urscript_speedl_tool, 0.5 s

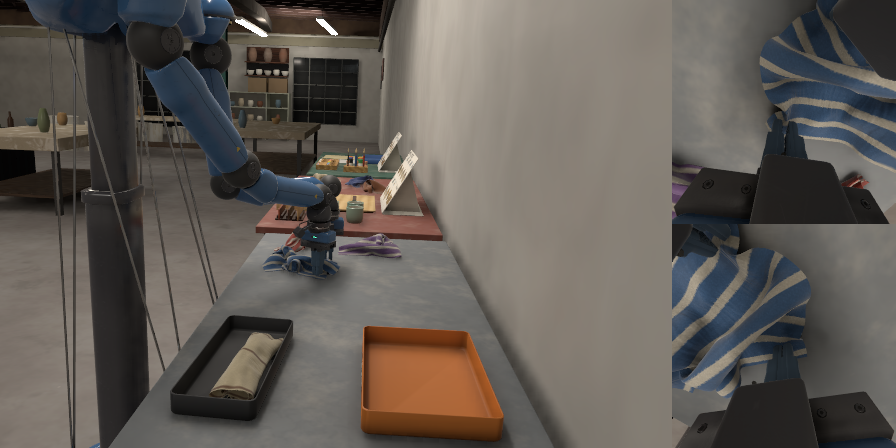R -37 521 1658, 0 100 0, 88 0 -47, 0. L -9 512 1790, 0 100 0, -100 0 -4, 6. Base. Camera 1342, 1 22 98, 100 -4 0

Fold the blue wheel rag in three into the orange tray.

speedl(in_tool([0.001, 0.006, -0.010, 0.00, 0.00, 0.00]), a=5) # right
rq_move(129) # right
speedl(in_tool([-0.001, 0.004, -0.007, 0.00, 0.00, 0.00]), a=5) # left
rq_move(240) # left
set_base([0.000, 0.000, 0.000])
